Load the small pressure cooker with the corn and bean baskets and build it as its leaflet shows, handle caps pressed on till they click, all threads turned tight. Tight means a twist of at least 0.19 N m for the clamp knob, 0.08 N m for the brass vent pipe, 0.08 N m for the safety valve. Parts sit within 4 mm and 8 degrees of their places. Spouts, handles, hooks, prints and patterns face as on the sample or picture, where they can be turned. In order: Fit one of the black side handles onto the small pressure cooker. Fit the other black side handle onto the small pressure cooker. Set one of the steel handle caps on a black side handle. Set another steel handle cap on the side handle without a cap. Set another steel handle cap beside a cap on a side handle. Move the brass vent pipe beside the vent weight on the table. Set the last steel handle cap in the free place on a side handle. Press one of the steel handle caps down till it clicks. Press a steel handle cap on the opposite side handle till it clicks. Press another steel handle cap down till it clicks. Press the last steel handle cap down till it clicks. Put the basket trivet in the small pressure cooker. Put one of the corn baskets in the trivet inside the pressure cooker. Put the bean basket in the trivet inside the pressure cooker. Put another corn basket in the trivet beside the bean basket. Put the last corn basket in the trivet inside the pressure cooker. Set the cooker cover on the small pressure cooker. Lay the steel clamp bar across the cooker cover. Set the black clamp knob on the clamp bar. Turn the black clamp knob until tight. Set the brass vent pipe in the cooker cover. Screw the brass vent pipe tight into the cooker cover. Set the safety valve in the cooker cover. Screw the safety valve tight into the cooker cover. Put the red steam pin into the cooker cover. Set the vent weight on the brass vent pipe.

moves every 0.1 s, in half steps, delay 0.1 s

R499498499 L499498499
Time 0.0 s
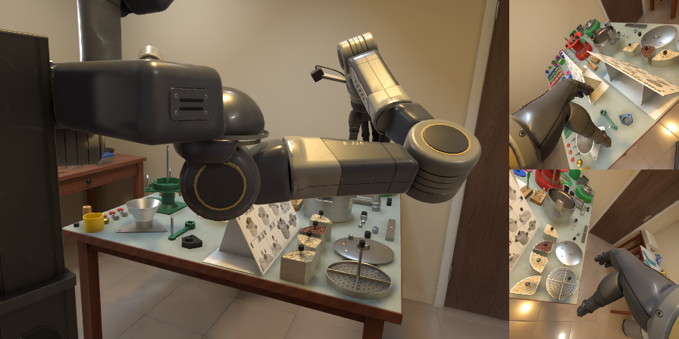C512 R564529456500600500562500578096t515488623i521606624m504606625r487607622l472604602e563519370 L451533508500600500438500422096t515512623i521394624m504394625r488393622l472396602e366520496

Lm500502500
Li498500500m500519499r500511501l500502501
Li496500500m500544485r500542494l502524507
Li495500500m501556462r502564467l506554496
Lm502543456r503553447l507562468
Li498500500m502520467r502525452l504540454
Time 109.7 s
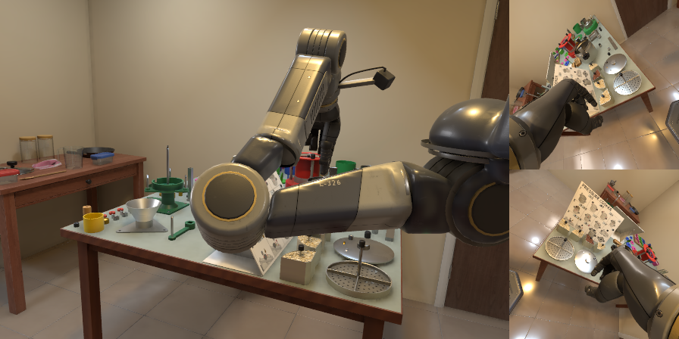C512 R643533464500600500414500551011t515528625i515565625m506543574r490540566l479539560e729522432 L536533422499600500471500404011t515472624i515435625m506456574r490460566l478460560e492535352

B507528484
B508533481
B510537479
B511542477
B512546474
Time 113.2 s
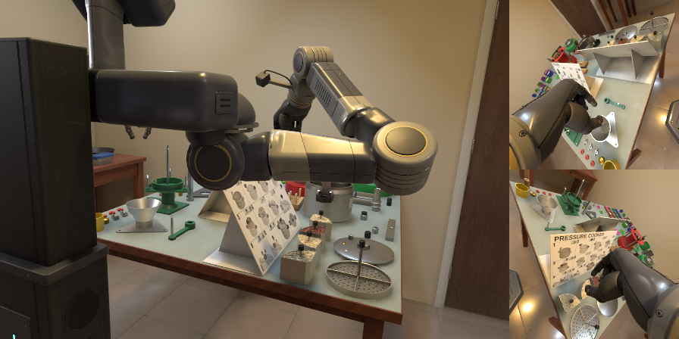C512 R518533469500600500475500597011t515528625i515565625m506543574r490540566l479539560e558522386 L413533516500600500412500452011t515472624i515435625m506456574r490460566l478460560e334535496

hold
B499504498
B497508496
B496514492
B496519489
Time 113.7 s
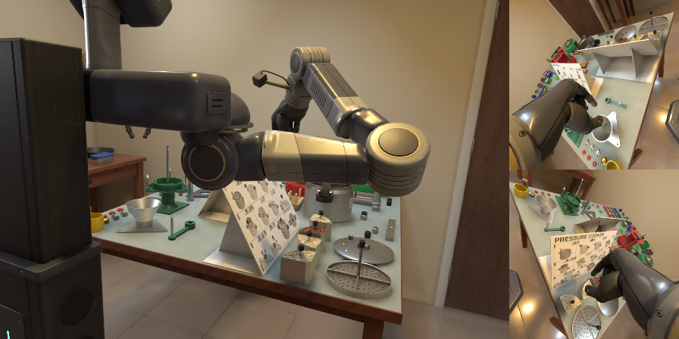C512 R517534469500600500476500597011t515528625i515565625m506543574r490540566l479539560e554522385 L412533517500600500411500454011t515472624i515435625m506456574r490460566l478460560e332535499

B494525486
B493530483
B492535480
B491539478
B490544475
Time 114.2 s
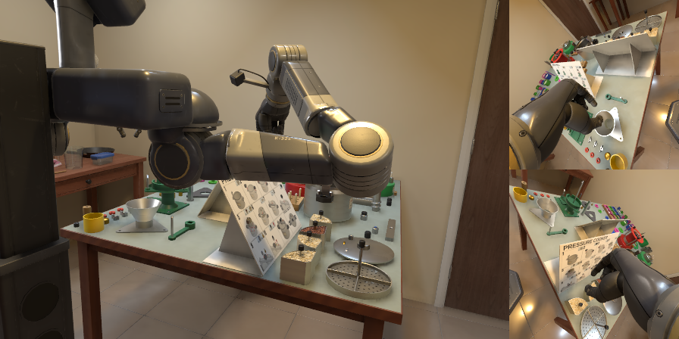C512 R505533467500600500482500598011t515528625i515565625m506543574r490540566l479539560e538522381 L403533521500600500409500459011t515472624i515435625m506456574r490460566l478460560e322535508

B489548473
B488552471
B488555469
B487559467
B486562465
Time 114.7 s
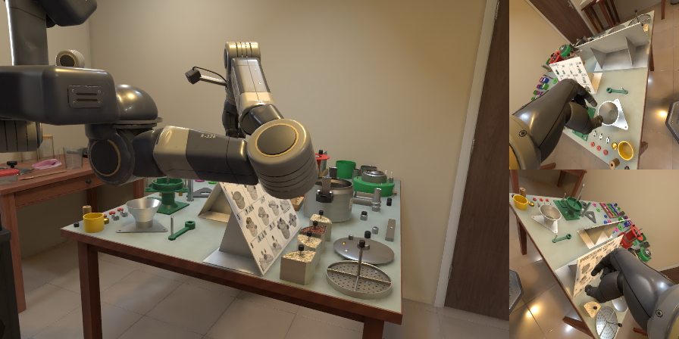C512 R484533464500600500493500600011t515528625i515565625m506543574r490540566l479539560e507522375 L388533529500600500405500469011t515472624i515435625m506456574r490460566l478460560e306535525

B486564463
B486566462
B485567462
B485569461
B485570461
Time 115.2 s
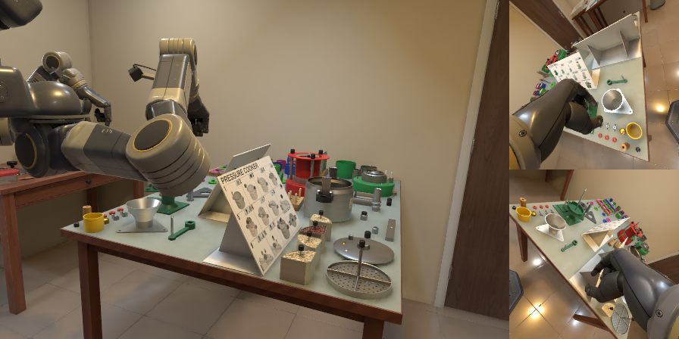C512 R455533465500600500507500600011t515528625i515565625m506543574r490540566l479539560e465522373 L370533542500600500401500483011t515472624i515435625m506456574r490460566l478460560e288535550

B485570460
B485570460
B485570460
B485569461
B485567462
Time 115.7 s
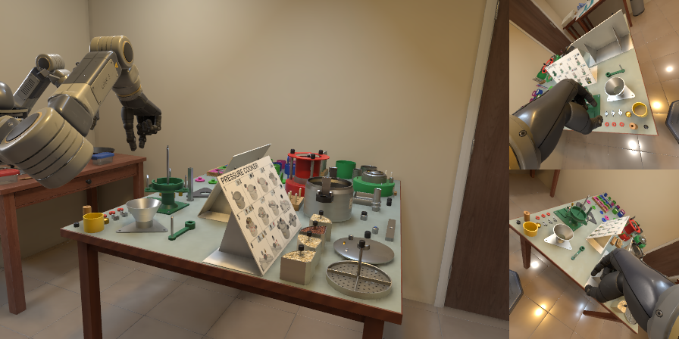C512 R424533469500600500523500597011t515528625i515565625m506543574r490540566l479539560e420522377 L352533559500600500400500499011t515472624i515435625m506456574r490460566l478460560e273535579

B486566463
B486564464
B487561465
B487558467
B488555469
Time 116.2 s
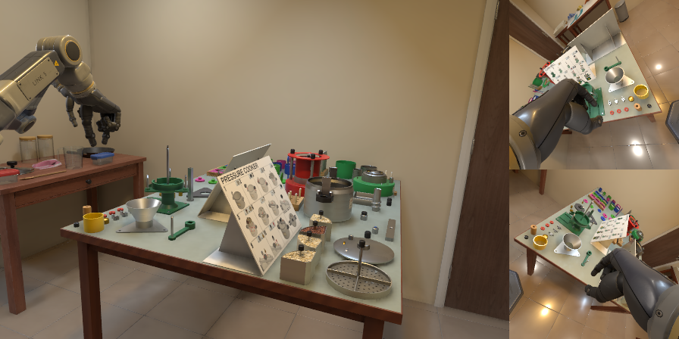C512 R397533478500600500536500593011t515528625i515565625m506543574r490540566l479539560e380522387 L338533578500600500401500513011t515472624i515435625m506456574r490460566l478460560e263535609

B488551471
B489547474
B490543476
B491538478
B492533481
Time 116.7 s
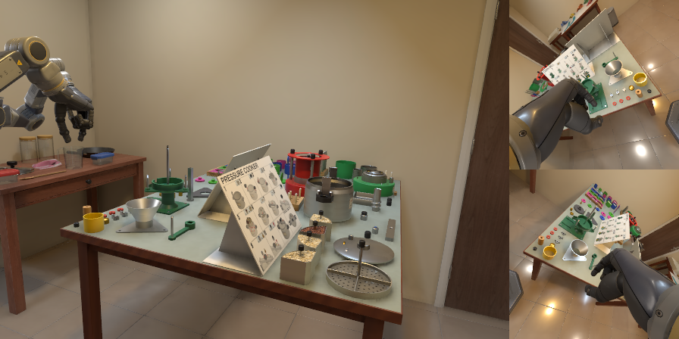C512 R377533488500600500546500589011t515528625i515565625m506543574r490540566l479539560e350522399 L330533593500600500403500524011t515472624i515435625m506456574r490460566l478460560e258535632

B493529484
B495524486
B496518489
B497513493
B498507496
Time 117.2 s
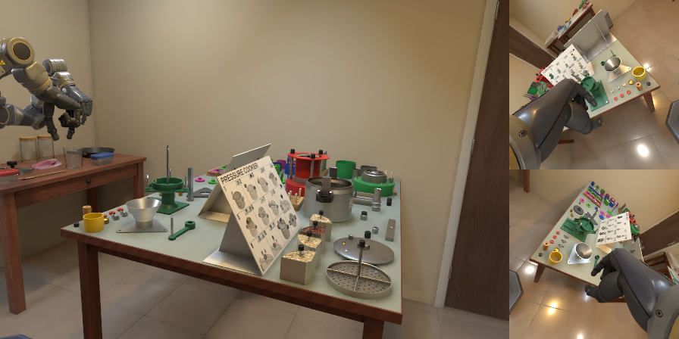C512 R366533494500600500552500586011t515528625i515565625m506543574r490540566l479539560e333522408 L326533602500600500405500530011t515472624i515435625m506456574r490460566l478460560e257535646

hold
hold
hold
hold
hold
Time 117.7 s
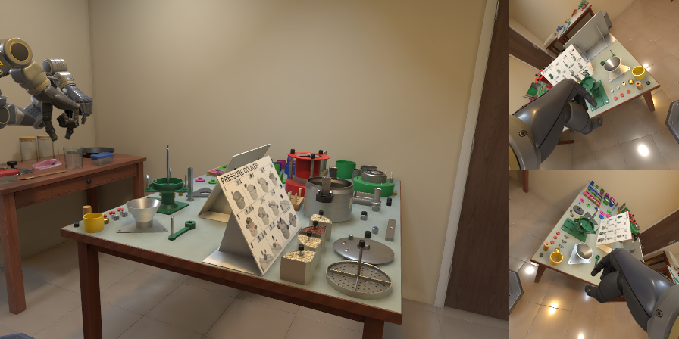C512 R366533494500600500552500585011t515528625i515565625m506543574r490540566l479539560e333522408 L326533602500600500405500530011t515472624i515435625m506456574r490460566l478460560e257535646

hold
B501502500
B503505499
B505510497
B508515496
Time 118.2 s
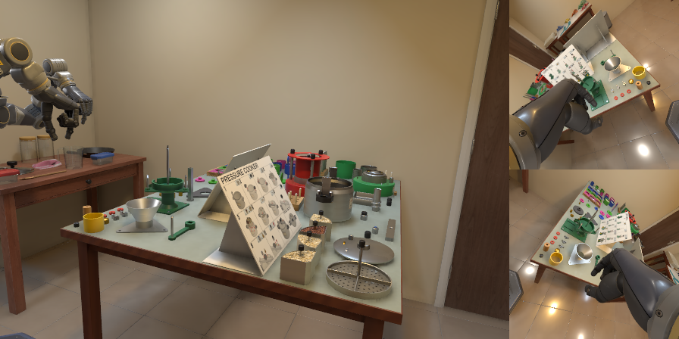C512 R366533495500600500552500585011t515528625i515565625m506543574r490540566l479539560e333522409 L326533603500600500405500530011t515472624i515435625m506456574r490460566l478460560e257535647

B511520495
B513524493
B515529492
B517533492
B519536491
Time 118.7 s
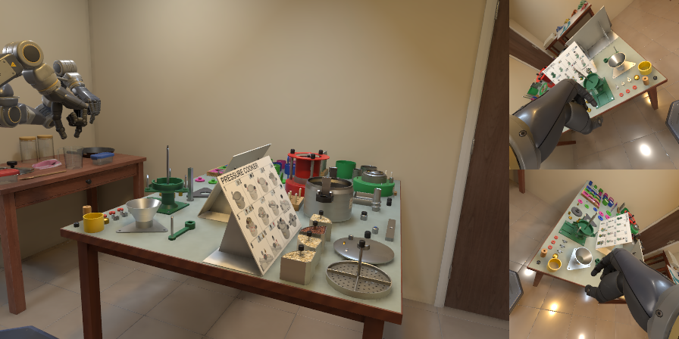C512 R368533507500600500554500584011t515528625i515565625m506543574r490540566l479539560e332522424 L330533616500600500406500533011t515472624i515435625m506456574r490460566l478460560e263535665

B522540489
B524544488
B525547487
B527550487
B529553486
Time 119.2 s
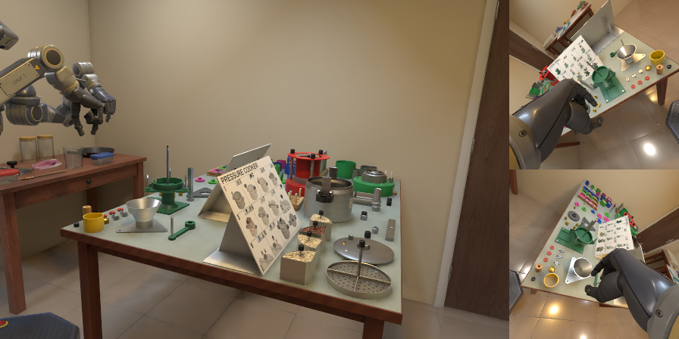C512 R371533527500600500558500582011t515528625i515565625m506543574r490540566l479539560e332522443 L338533637500600500407500537011t515472624i515435625m506456574r490460566l478460560e272535686

B530555485
B531558485
B532560485
B533561484
B534562483
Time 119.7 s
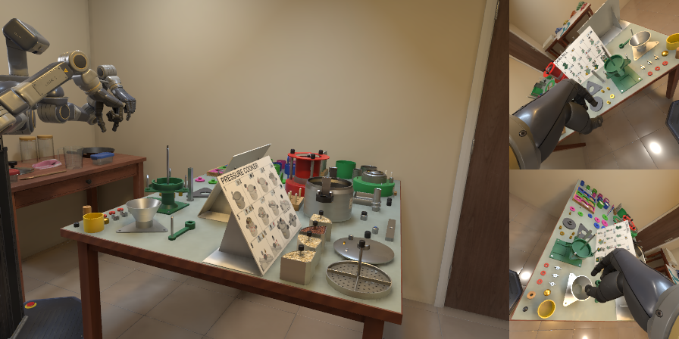C512 R376533556500600500562500578011t515528625i515565625m506543574r490540566l479539560e333522475 L350533668500600500409500542011t515472624i515435625m506456574r490460566l478460560e287535721

B534563483
B535563483
B535563483
B534563483
B534563484
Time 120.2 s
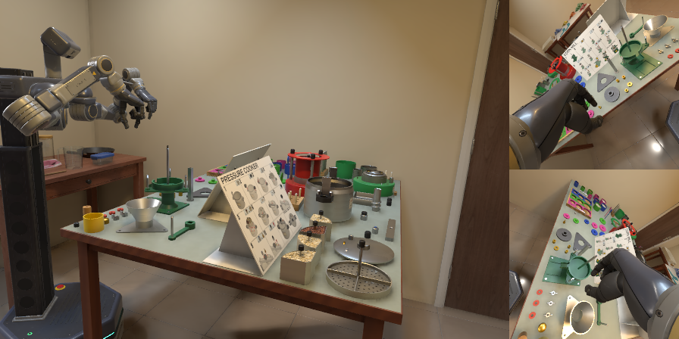C512 R385533588500600500567500574011t515528625i515565625m506543574r490540566l479539560e336522509 L366533702500600500412500548011t515472624i515435625m506456574r490460566l478460560e307535758

B534562484
B533560484
B531558484
B530557485
B530555486
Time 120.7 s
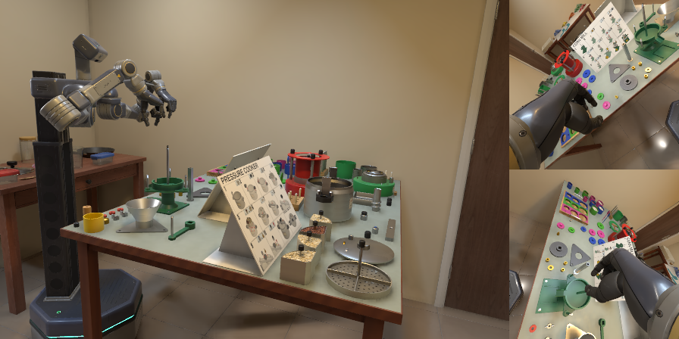C512 R396533619500600500572500569011t515528625i515565625m506543574r490540566l479539560e342522543 L384533733500600500415500553011t515472624i515435625m506456574r490460566l478460560e328535793

B528552486
B526549487
B525546488
B523542489
B521538489
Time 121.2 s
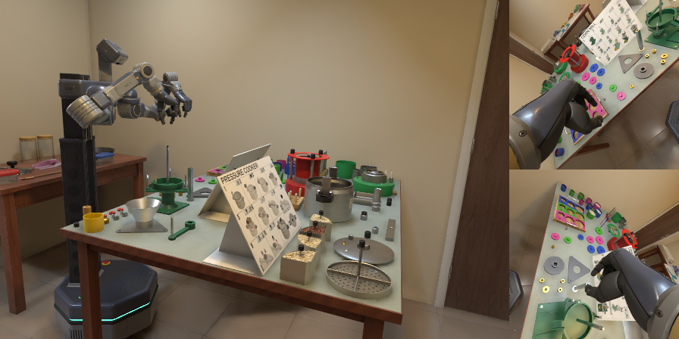C512 R406533644500600500575500566011t515528625i515565625m506543574r490540566l479539560e348522571 L400533759500600500418500558011t515472624i515435625m506456574r490460566l478460560e347535821

B519535490
B517531492
B514527493
B512522494
B509518495
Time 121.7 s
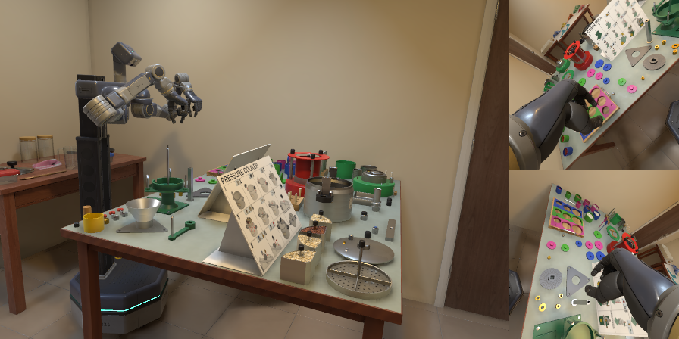C512 R413533659500600500578500563011t515528625i515565625m506543574r490540566l479539560e353522589 L411533775500600500420500560011t515472624i515435625m506456574r490460566l478460560e361535839

B507513497
B504509498
hold
hold
hold
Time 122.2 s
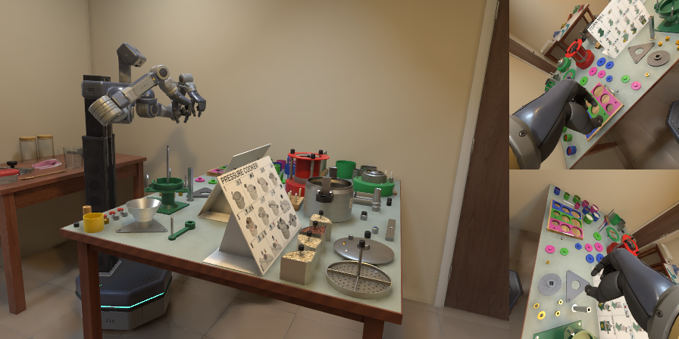C512 R416533665500600500578500562011t515528625i515565625m506543574r490540566l479539560e355522595 L415533780500600500421500561011t515472624i515435625m506456574r490460566l478460560e365535845

hold
hold
hold
hold
hold
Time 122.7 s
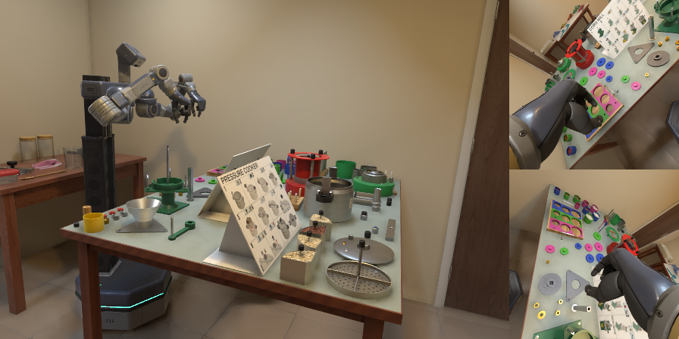C512 R415533664500600500578500562011t515528625i515565625m506543574r490540566l479539560e355522595 L415533779500600500421500561011t515472624i515435625m506456574r490460566l478460560e365535845

hold
L497508491t500505500i500496500
L500520480500498500500
L501536463500494500500i500496500
L500550448500492500500
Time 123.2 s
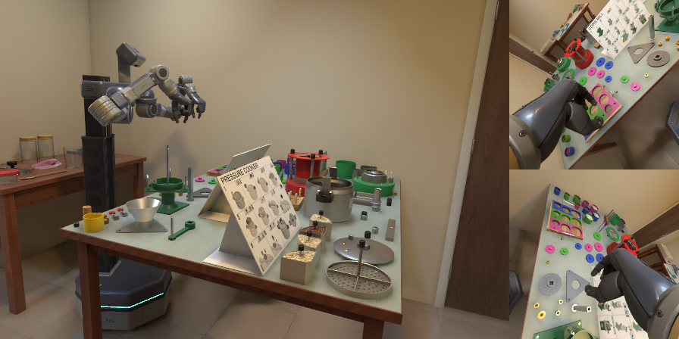C512 R415533664500600500578500562011t515528625i515565625m506543574r490540566l479539560e355522595 L415537776500600500420500560017t515476624i515432625m506456575r490460566l478460560e366535844

L500560436500492500500
L502566432499490499500
L500568431499490499500e534510484
L500568431500490500500e544502477
L502570429500490500500e554504467
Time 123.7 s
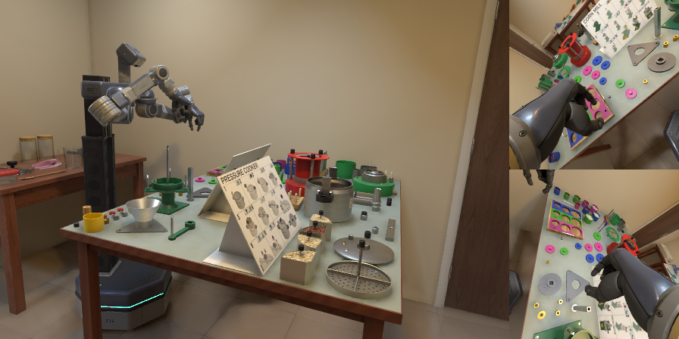C512 R415533664500600500578500562011t515528625i515565625m506543574r490540566l479539560e355522595 L416555758500600500415500553018t515476624i515430625m506456575r490460566l478460560e374539841

L502570429499490499500
L502568429500490497500
L502568429500490497500
L500570431499490499500
L502570432500490500500
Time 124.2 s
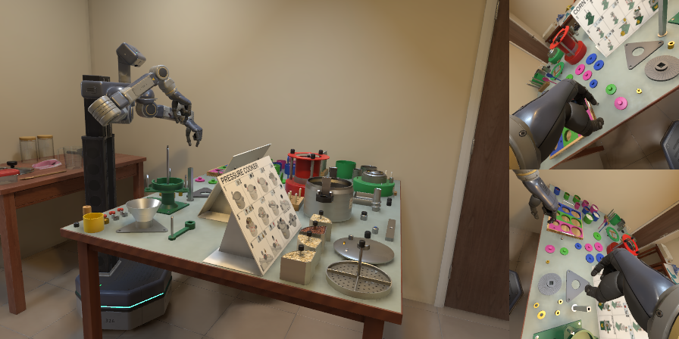C512 R415533664500600500578500562011t515528625i515565625m506543574r490540566l479539560e355522595 L417576736500600500410500544018t515476624i515430625m506456575r490460566l478460560e394544825

L503568431500490500500e553524430
L503568431499490499500
L502568432499490499500
L501566435500490500500
L501558443500490500500
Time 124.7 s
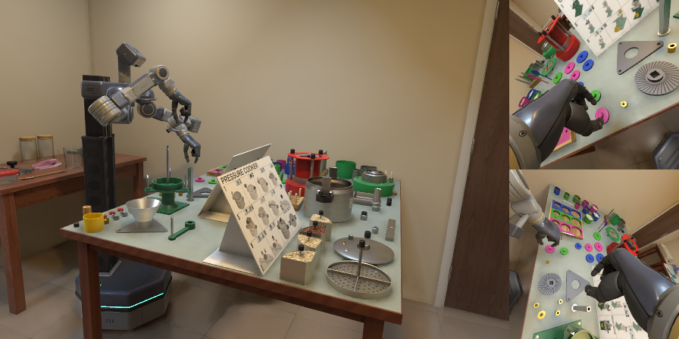C512 R415533664500600500578500562011t515528625i515565625m506543574r490540566l479539560e355522595 L418594719500600500407500536018t515476624i515430625m506456575r490460566l478460560e404551808

L500548453499492499500e513524447
L499542465499494499500e507518461
L499540476e501518475
L499534490500498500500
L499524499
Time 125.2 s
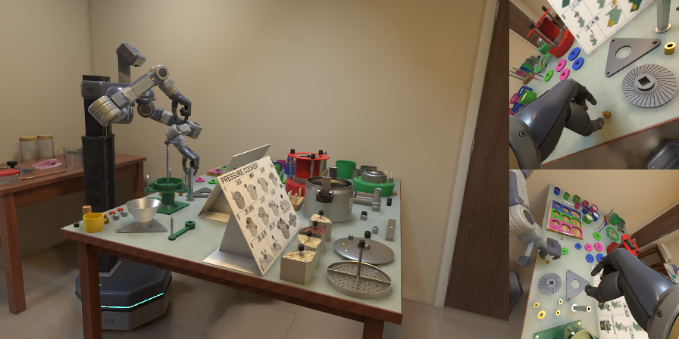C512 R415533664500600500578500562011t515528625i515565625m506543574r490540566l479539560e355522595 L419607708500600500405500530018t515476624i515430625m506456575r490460566l478460560e407558794

L499512501
L497504503
hold
hold
L500506503
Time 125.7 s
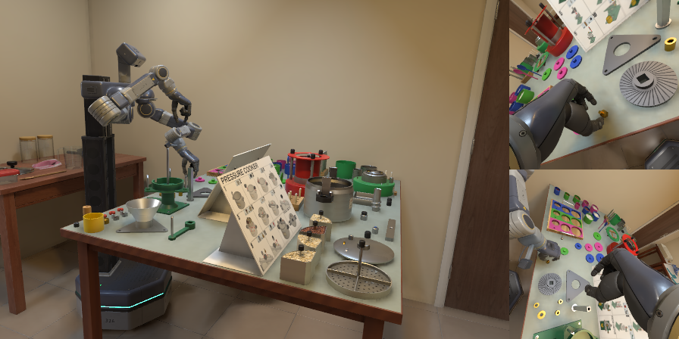C512 R415533664500600500578500562011t515528625i515565625m506543574r490540566l479539560e355522595 L419610708500600500405500530018t515476624i515430625m506456575r490460566l478460560e407560794

L500516503
L500526503
L499534501499500499500
L497530503e494508503
L498520504
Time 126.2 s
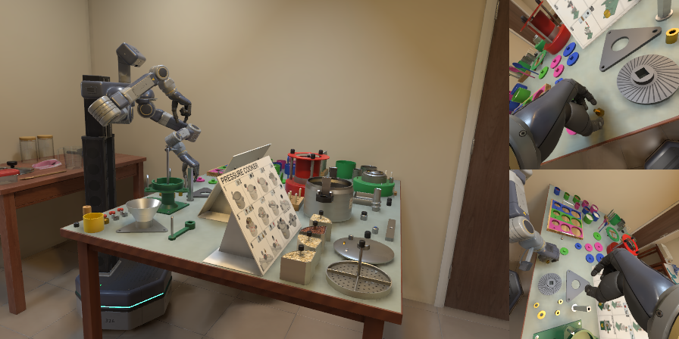C512 R415533664500600500578500562011t515528625i515565625m506543574r490540566l479539560e355522595 L419617708500600500405500530018t515476624i515430625m506456575r490460566l478460560e405563794

L500510503
hold
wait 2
L497498503t501496500i500504500
hold
hold
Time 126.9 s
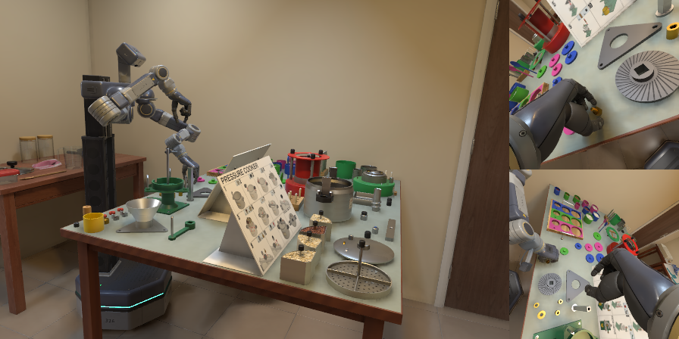C512 R415533664500600500578500562011t515528625i515565625m506543574r490540566l479539560e355522595 L419619708500600500405500530018t515476624i515431625m506456575r490460566l478460560e405563795

Lt500497500i500504500
Lt500497500i500504500
Li500504500
Lt500497500i500504500
Lt500497500i500504500
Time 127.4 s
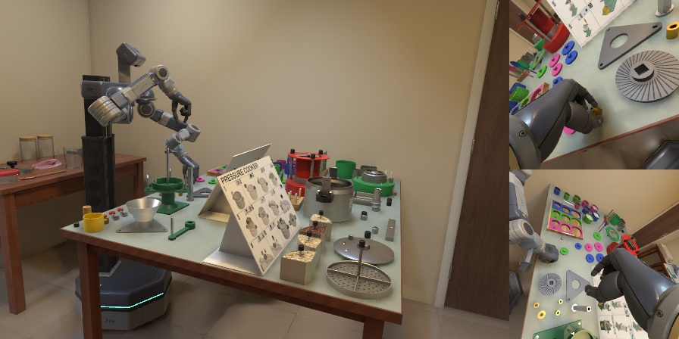C512 R415533664500600500578500562011t515528625i515565625m506543574r490540566l479539560e355522595 L419619708500600500405500530009t515470624i516437625m506456574r490460566l478460560e405563795

Li500505500
Lt499500500i500502499
Lt500495499i501506498m500500498r500500499l501500499
Lt501489497i502510496m500500497r500500497l501500497
Lt502487496i502511496
